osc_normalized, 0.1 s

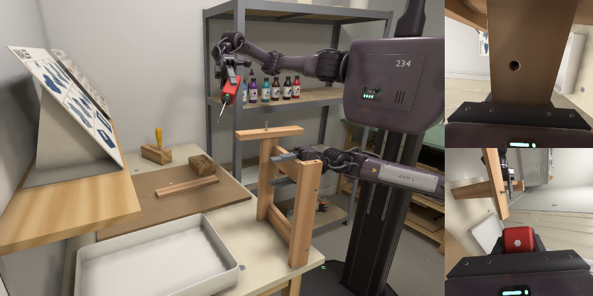R 463 -333 459, 40 77 -49, 20 45 87, 42. L 500 -104 258, 94 -35 -2, -2 1 -100, 59. Base. Camera 1003 311 574, -57 -74 -36, -79 61 -1

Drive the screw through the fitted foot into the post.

[-0.003, 0.016, 0.119, 0.019, 0.129, -0.065, 0.42, 0.000, 0.000, 0.000, 0.000, 0.000, 0.000, 0.10, 0.000, 0.000, 0.000]
